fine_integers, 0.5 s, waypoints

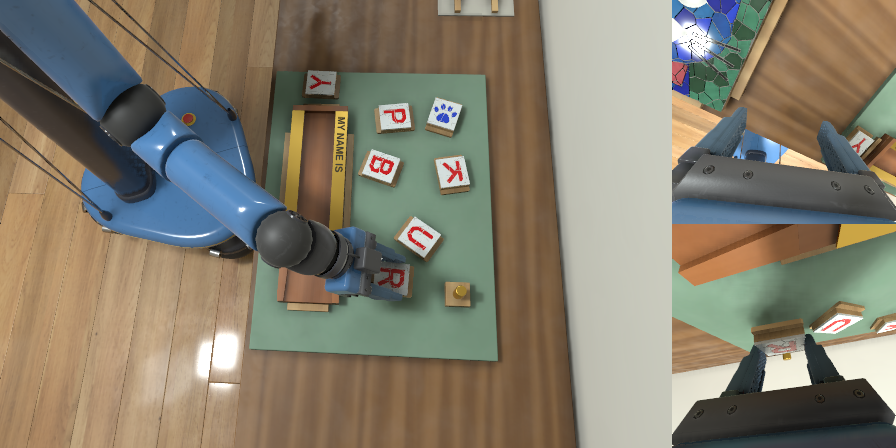R 471 -665 917, 63 -28 -72, 40 91 0, 51. L 527 -52 973, 10 -7 -99, 1 -100 7, 94. Base. Camera 370 -814 1733, 5 31 -95, 96 -29 -5
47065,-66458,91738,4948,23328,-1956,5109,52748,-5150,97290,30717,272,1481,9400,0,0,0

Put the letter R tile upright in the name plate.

33384,-63967,91840,4029,23454,-1605,4142,52673,-5128,97346,30710,272,1502,9400,18,18,3
